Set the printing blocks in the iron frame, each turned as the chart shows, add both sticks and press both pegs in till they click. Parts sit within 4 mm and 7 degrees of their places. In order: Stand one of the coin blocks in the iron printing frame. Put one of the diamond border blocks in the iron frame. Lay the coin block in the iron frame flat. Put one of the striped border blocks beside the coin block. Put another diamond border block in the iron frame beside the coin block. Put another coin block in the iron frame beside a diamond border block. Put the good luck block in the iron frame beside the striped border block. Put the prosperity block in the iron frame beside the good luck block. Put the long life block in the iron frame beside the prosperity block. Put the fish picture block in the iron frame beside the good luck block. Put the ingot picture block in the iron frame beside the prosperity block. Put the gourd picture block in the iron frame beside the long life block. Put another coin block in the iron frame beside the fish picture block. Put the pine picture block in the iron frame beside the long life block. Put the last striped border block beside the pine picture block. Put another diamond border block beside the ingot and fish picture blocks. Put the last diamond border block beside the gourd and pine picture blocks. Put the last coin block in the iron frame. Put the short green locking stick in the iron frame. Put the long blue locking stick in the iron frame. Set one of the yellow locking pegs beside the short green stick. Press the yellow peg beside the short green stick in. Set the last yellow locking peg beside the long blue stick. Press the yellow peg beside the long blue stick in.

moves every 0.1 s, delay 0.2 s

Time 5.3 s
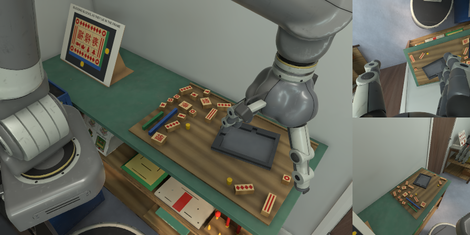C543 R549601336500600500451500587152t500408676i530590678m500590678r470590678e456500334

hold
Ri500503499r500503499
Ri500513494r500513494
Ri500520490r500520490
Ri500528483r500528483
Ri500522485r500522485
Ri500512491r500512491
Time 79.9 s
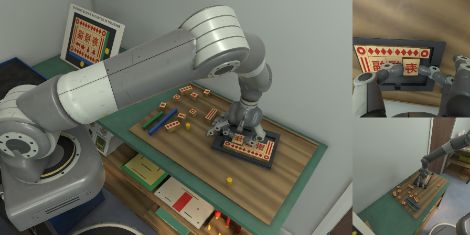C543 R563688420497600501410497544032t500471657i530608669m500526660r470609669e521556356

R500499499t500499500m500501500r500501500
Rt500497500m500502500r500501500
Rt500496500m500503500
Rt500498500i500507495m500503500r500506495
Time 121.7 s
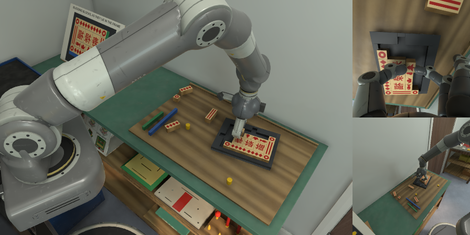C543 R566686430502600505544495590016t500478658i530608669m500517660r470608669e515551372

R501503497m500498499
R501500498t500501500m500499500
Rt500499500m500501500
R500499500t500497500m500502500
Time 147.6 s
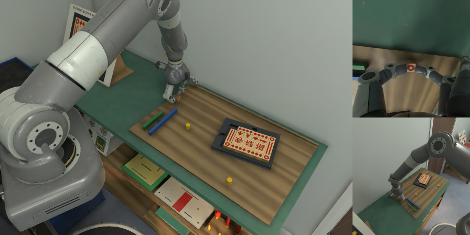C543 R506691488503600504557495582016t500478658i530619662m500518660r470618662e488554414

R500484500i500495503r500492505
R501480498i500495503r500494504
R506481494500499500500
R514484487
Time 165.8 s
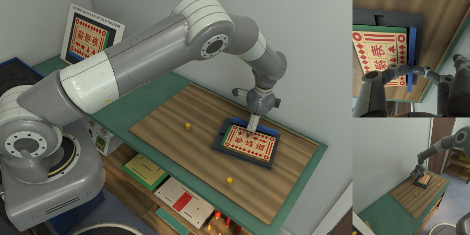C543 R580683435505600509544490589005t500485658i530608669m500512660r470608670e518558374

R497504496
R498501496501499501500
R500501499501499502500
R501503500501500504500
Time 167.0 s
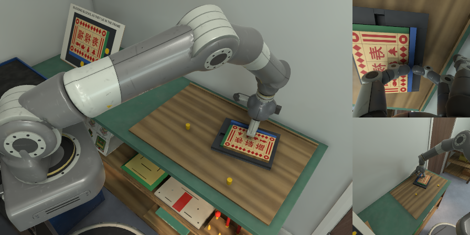C543 R579688434501599510544490589005t500485658i530608669m500512660r470608670e519561373

Rt500499500m500501500
Rt500497500m500502500
Rm500503500
Rt500498500i500507495r500507495
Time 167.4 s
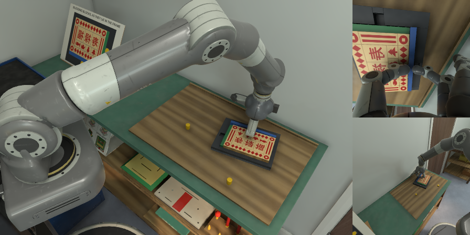C543 R579688434504599509543490590005t500484658i530608669m500513660r470608670e519559374

Ri500511493r500512492
R500499500i500513491r500513490
R500494500i500509493r500510492
R499490501t500497500i500506495m500504499
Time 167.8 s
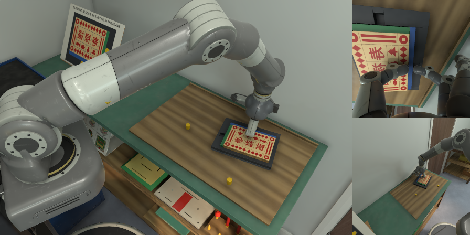C543 R579688434504600509543490590010t500482658i530616664m500515661r470616664e519559374

R491490501499501500500
R481493503m500503500r500502498
R466493506499501500500
R453493508499502501500
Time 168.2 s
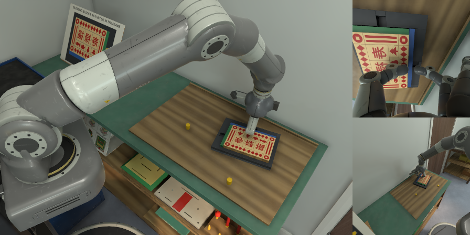C543 R577684434504600508544491589015t500480658i530624657m500518660r470623658e516554374

R446494509499502501500e482473507
R444496509499502501500e481475509
R443499509499502501500e479478514
R443501509498502501500e479481516
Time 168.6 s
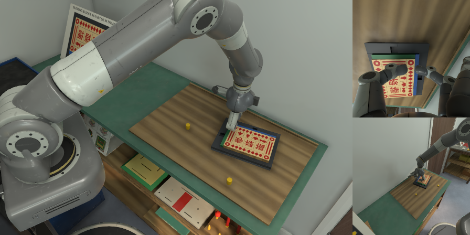C543 R556682437504600507547492588016t500479658i530624657m500519660r470625657e508542377

R445503510e480485518
R449505509499501501500
R457507506499502501500
R466506505
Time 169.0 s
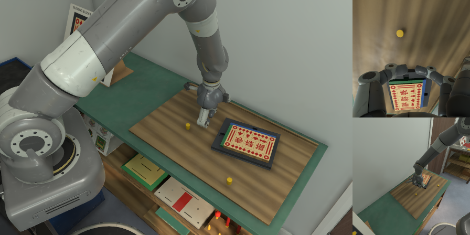C543 R531682441504600506549493587016t500479658i530624657m500519660r470625657e498534385

R477504504
R487503502500500501500
R494504501
R498504500
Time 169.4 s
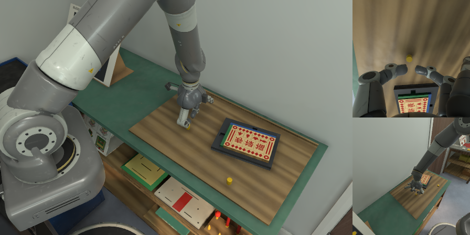C543 R517685443503600505550494586016t500479658i530624657m500519660r470625657e494533390

R500502500
hold
hold
R500507500
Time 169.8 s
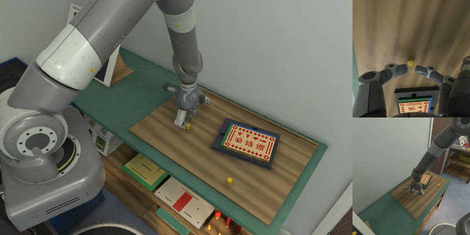C543 R517686443503600505550494586016t500479658i530624657m500519660r470625657e494534391

R500514500
R500514500
R500509500t500505500m500496500
R500504500500501500500t500506500m500495500
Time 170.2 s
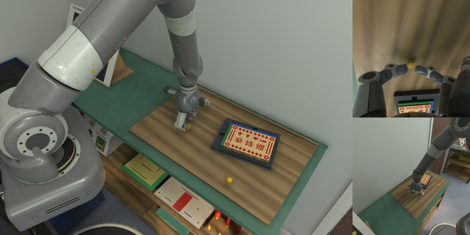C543 R517690443502600505550495586016t500479658i530624657m500519660r470625657e495537393

R500502500m500495500
Rt500504500m500495500
Rt500500499i500499501m500497498r500499501
Rt500501498i500495504m500495497r500494505
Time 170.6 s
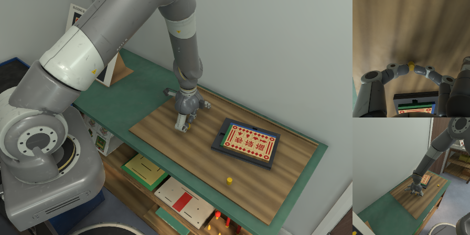C543 R517691443503600505551495586010t500483659i530624657m500516661r470625657e496537393

Ri500493506r500493506
Ri500493506m500496498r500492506
R500496499i500492506r500492506
R500491500r500492506
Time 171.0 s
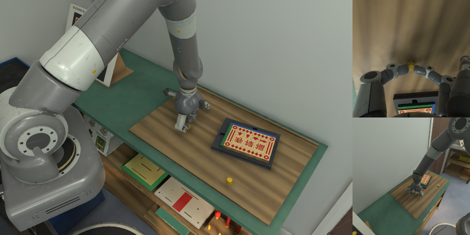C543 R517692443503600505551495586010t500482658i530619662m500515660r470618662e496538393

R500484500r500493505
R501480500i500495503r500493505
R507480497500499500500i500495503r500494504
R516483492i500495503
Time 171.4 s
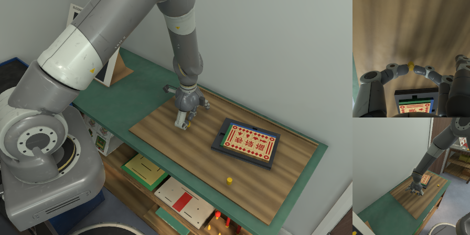C543 R517685443503600505551494586010t500482658i530612667m500515660r470609668e494533390

R530489487500498500500i500496503
R542495483500497500500
R547499481500497501500
R545501482500497501500
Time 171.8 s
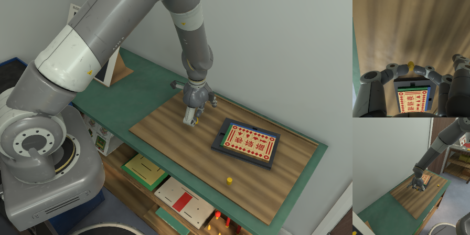C543 R529680438503600505548494587010t500482658i530607671m500515660r470606671e498532382

R538502484500497500500i500501499
R530503487
R520502492500499499500
R512503495i500499500
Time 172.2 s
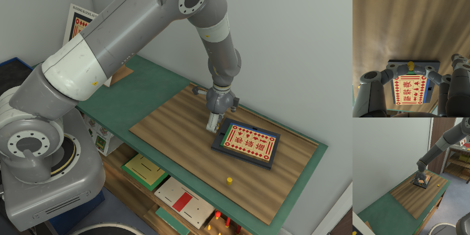C543 R546681431502600505545495589010t500482658i530606671m500515660r470606671e506538375

R505505498
R501508500
R500507501
R500504500
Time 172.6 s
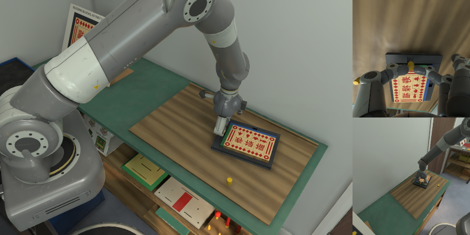C543 R550683430502600505544495589010t500482658i530605671m500515660r470606671e508540375

hold
hold
hold
R500503500
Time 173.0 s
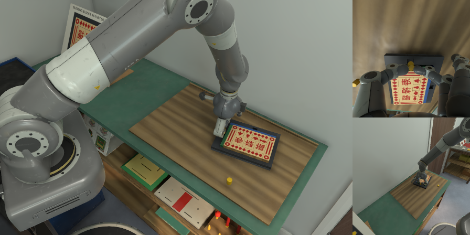C543 R550684430502600505544495589010t500482658i530605671m500515660r470606671e508541375

R500505500500499500500
R500505500
R500505499
R500505499
R500505500
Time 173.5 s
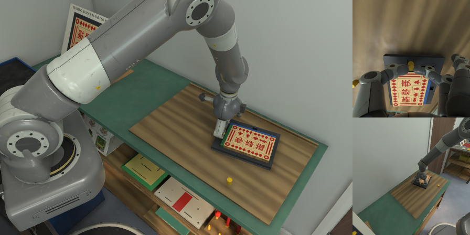C543 R550686430502600505543495590010t500482658i530605671m500515660r470606671e509542376

R500506500
R500506500
R500505500
hold
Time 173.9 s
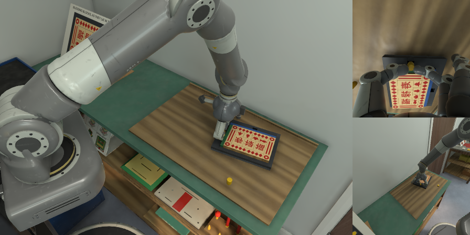C543 R550688430502600505543495590010t500482657i530605671m500515660r470606671e510544376

hold
R500501500
R500500500m500497499
R500499500t500501500m500499500
R500498500t500499500m500501500
R500496500
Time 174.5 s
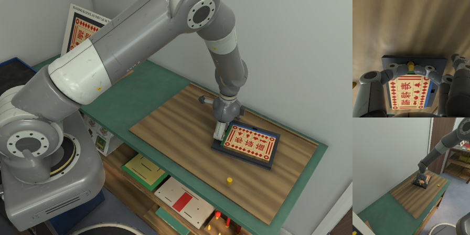C543 R550689430502600505543495590010t500482657i530605671m500516660r470606671e510544376

R501494500
Rt500499500i500508495m500501500r500508495
R500499500t500499500i500513492m500501500r500513491
Ri500515490m500501500r500514490
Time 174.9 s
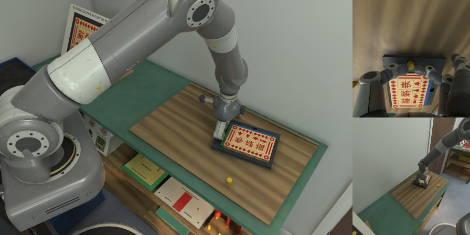C543 R550687430502600505544495590012t500481657i530605671m500516660r470606671e509543376

Rt500505500i500513490m500495500r500513490
Rm500495500
hold
Rt500504500m500495500
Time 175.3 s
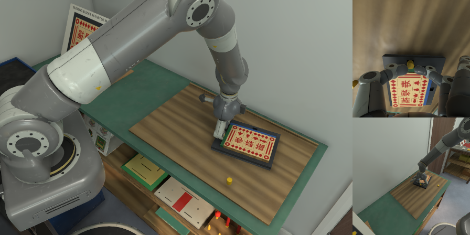C543 R550687430502600505544495590009t500482658i530622659m500515660r470623659e509543376

Rm500495500
Rt500503500m500495500
Rt500504500
Rt500504500
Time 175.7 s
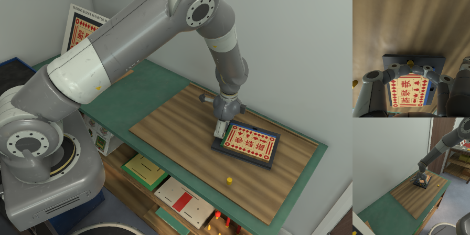C543 R550687430502600505544495590000t500487658i530625657m500509660r470623658e509543376

R500501500t500501499i500499501m500497498r500500499
R500504500t500501499i500496503m500496498r500498502
R500507500i500495505m500495498r500496503
R500508500i500495504r500498502
R500510501t500502499i500492506m500495498r500497502
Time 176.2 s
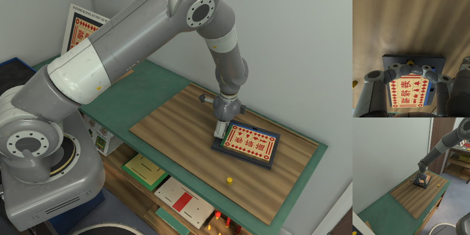C543 R550688430502600505544495590000t500488657i530622660m500508660r470620661e510543376

R500511501i500492506r500499501
R500509501t500502500i500492506r500499501
Ri500493504
Ri500495503
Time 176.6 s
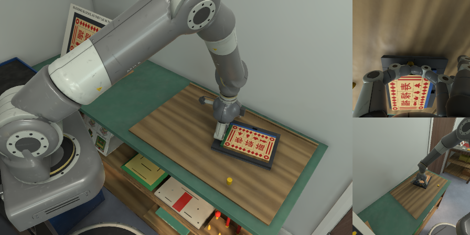C543 R550689430502600505544495590000t500488656i530614666m500507659r470614666e510545377

Ri500496502r500499500
hold
R500501500t500502501i500499500m500497500r500501499
R500489500t500499501i500508495m500502500r500506496
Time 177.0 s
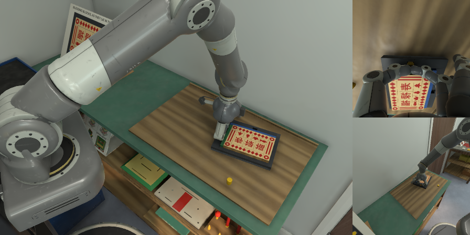C543 R550689430503600505544495590000t500488656i530607670m500507659r470613666e510544377

R500482496500503500500t500493501i500513491m500509501r500510492
R499485487500507500500t500491501i500514490m500511500r500509492
R499492473500513500500i500511491
R500493458500520500500t500496500
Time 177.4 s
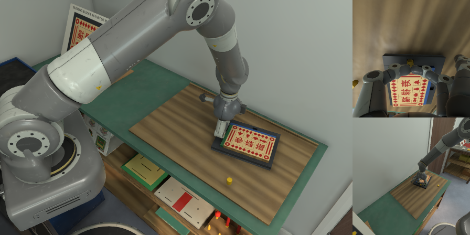C543 R550684429503600504546495588004t500485657i530616664m500512660r470620661e508540374

R499492446500525500500i500504497e493480475
R498495441500527501500t500499500e494483474
R499500442500527501500e494487478
R499504445500527500500
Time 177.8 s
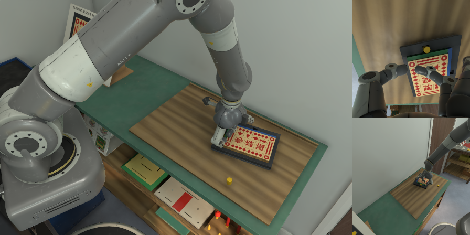C543 R550681409504600504572494569016t500480658i530625657m500518660r470624657e505531365

R499506450500524500500
R499507459499519500500
R499507471499513501500
R500505482500508501500
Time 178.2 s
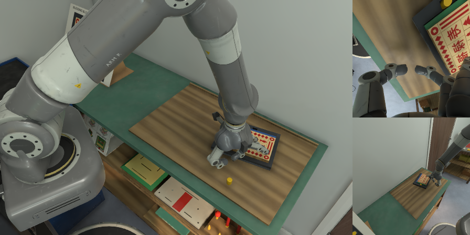C543 R549683385505600502593494536016t500479658i530625657m500519660r470625657e503529358

R500504490500505500500
R500504496
hold
R500501501
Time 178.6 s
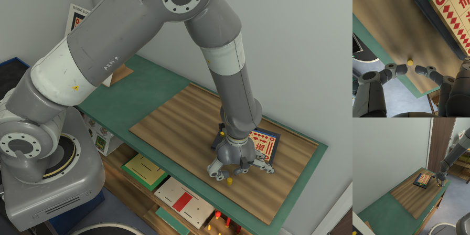C543 R549685378505600502597495524016t500479658i530625657m500519660r470625657e504529356

hold
hold
hold
R500507500
R500514500
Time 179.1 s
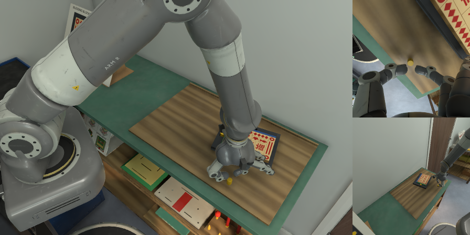C543 R549686378505600502597495525016t500479658i530625657m500519660r470625657e505530356

R500514500
R500509500t500505500m500496500
R500504500m500495500
R500502500t500505500m500495500
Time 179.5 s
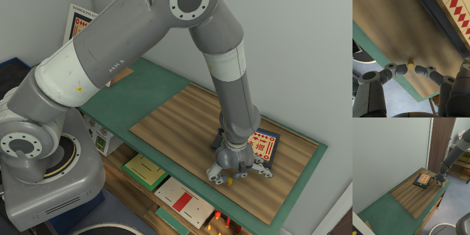C543 R549691378505600501597495525016t500479658i530625657m500519660r470625657e507533358

Rt500504500m500495500
Rt500500499i500499501m500497499r500499502
Rt500501498i500495504m500496497r500495504
Ri500493506r500493506
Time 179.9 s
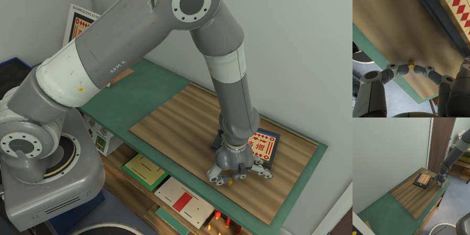C543 R549691378505600502597495525010t500483659i530625657m500516661r470625657e507533358

Ri500493506r500492506
R500496500i500492506r500492506
R500491500m500497499r500492506
R500484500
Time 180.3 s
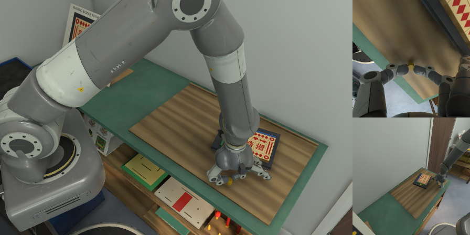C543 R549692378505600501597495525010t500482658i530618663m500515660r470617663e507533358

R500480501i500496503r500493505
R504481508500503500500t500503499i500495503m500496499r500494504
R510484518499506500500
R519490532499511500500
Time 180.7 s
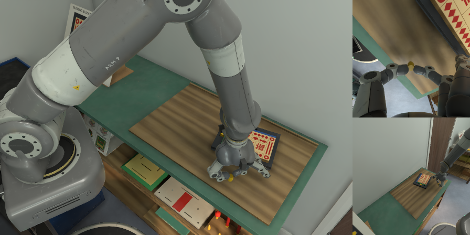C543 R550684379505600502597495524010t500482658i530611668m500515660r470609669e503528357

R526495544500515500500i500497501m500496498
R529498550500517500500
R530498552500518500500
R530499552500518500500e508525532
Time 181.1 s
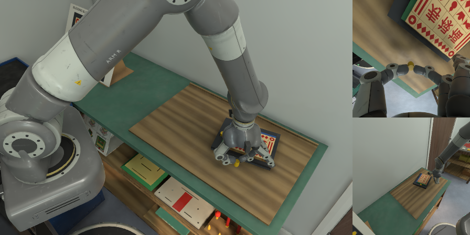C543 R559680394505600500600495505010t500482658i530606670m500515661r470606671e504533369

R530501552500517499500e508528531
R530502550500517499500
R527502548501516499500
R523502541501514499500
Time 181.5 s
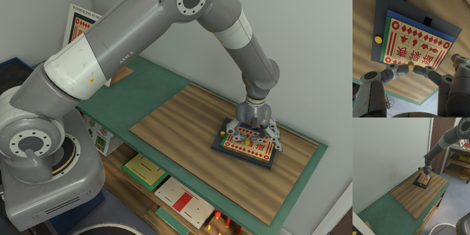C543 R572680418504600498597496477010t500482658i530605671m500515661r470606671e507546384

R519502532500511499500
R513502521500507499500
R507502512501504499500
R503505505
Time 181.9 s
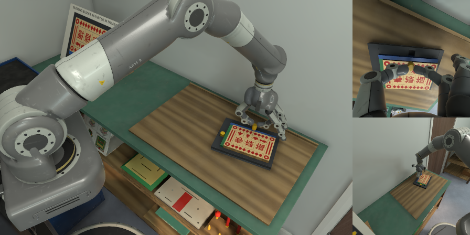C543 R581681435504600497591495458010t500482658i530605671m500515661r470606671e509558393

R501508501
R500507500
R501503500
hold
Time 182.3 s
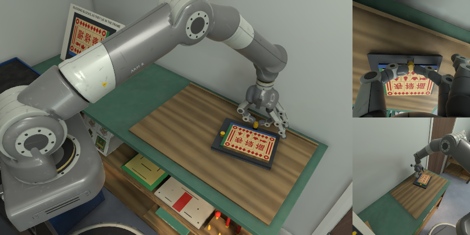C543 R582684437504600498590495456010t500482658i530605671m500515661r470606671e510561394

hold
hold
R500503499
R500505499
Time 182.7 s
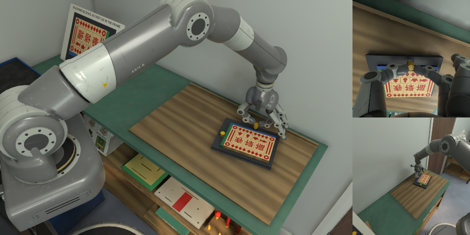C543 R583684437504600498590495456010t500482658i530605671m500515661r470606671e510561394

R500506500
R500505500
R500505500
R500505500
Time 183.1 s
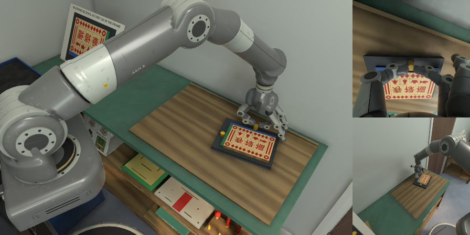C543 R583687437504600498590495456010t500482658i530605671m500515661r470606671e510563394

R500506499
R499507499
hold
R500504499
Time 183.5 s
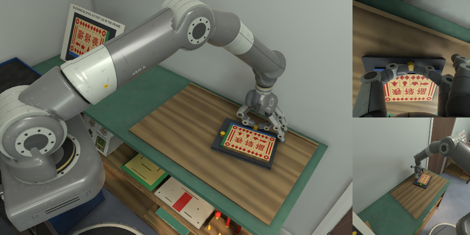C543 R583688437505600498590495456010t500482658i530605671m500515660r470606671e511564394

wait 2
R500502499
R500500499t500502499
R500499499t500501500m500499500
Rt500499500m500501500
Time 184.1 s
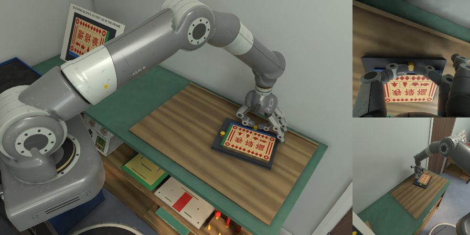C543 R583688437504600498590495456010t500482658i530605671m500515660r470606671e510564394

R501496499t500498500m500502500
R501494498t500501499i500520486m500499499r500518486
Rt500504498i500515490m500495498r500514490
Ri500506497r500505496
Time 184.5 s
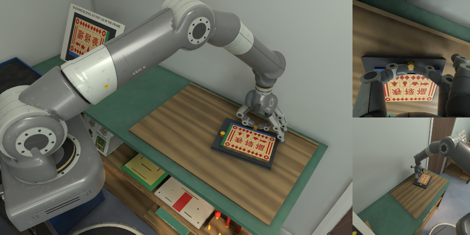C543 R583687436504600498590495456012t500481658i530605670m500516660r470606670e510563394

Rt500503499i500492505r500495504
Rt500503501i500505495m500497501r500506495
Rt500503501m500497501
Rt500503501m500497501
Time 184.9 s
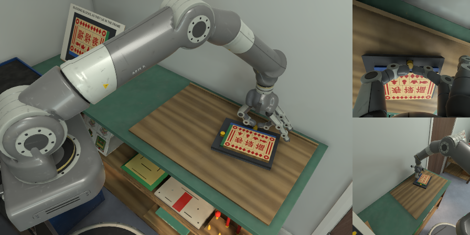C543 R583687436504600498590495456004t500484657i530614666m500511658r470615664e510563394

Rt500504501m500496501
Rt500504500i500502499
R500503500t500501499i500501500m500499499
R500506500t500502499i500498503m500496498r500496504
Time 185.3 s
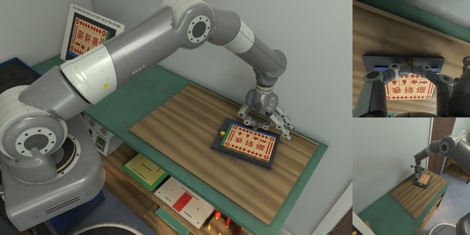C543 R583687436504600498590495456000t500488658i530624657m500508660r470624657e510563394

R500507500t500502499i500493506r500494505
R500509500t500503499i500493506m500495498r500493506
R500511499i500494505r500492506
R500513499i500498502r500492506
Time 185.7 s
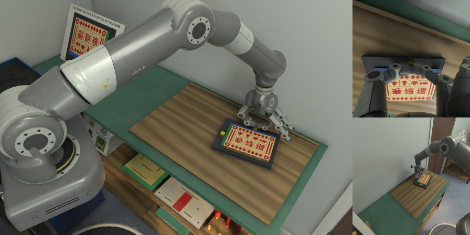C543 R583688436504600498590495456000t500488657i530619662m500508660r470620661e511564394

Rr500492506
Rr500492505
R500508500499500500500i500499500
Rr500496502
